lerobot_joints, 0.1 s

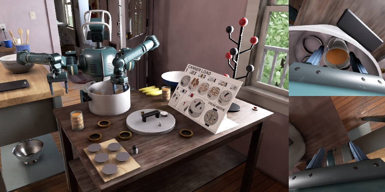R joints 128 64 -113 112 109 -95 45, 397 -300 127, -1 0 -100, 0 -100 0, 72. L joints 126 23 -119 107 -61 70 20, 406 71 76, -1 0 -100, 77 64 0, 72. Torso joints 241. Base. Camera 1773 -188 638, -88 28 -39, 30 95 0
{"right_j1.pos": 127.6, "right_j2.pos": 63.8, "right_j3.pos": -113.0, "right_j4.pos": 111.7, "right_j5.pos": 109.3, "right_j6.pos": -95.1, "right_j7.pos": 45.2, "right_grip.pos": 66, "left_j1.pos": 125.5, "left_j2.pos": 22.7, "left_j3.pos": -119.1, "left_j4.pos": 106.7, "left_j5.pos": -60.7, "left_j6.pos": 70.2, "left_j7.pos": 19.7, "left_grip.pos": 66, "t1.pos": 241.5, "forward.pos": 0.0, "left.pos": 0.0, "turn_left.pos": 0.0}

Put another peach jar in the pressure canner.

{"right_j1.pos": 126.5, "right_j2.pos": 61.5, "right_j3.pos": -112.7, "right_j4.pos": 109.6, "right_j5.pos": 108.9, "right_j6.pos": -93.9, "right_j7.pos": 45.6, "right_grip.pos": 73, "left_j1.pos": 126.7, "left_j2.pos": 23.1, "left_j3.pos": -118.0, "left_j4.pos": 106.0, "left_j5.pos": -59.3, "left_j6.pos": 72.1, "left_j7.pos": 19.0, "left_grip.pos": 66, "t1.pos": 241.6, "forward.pos": 0.0, "left.pos": 0.0, "turn_left.pos": 0.0}
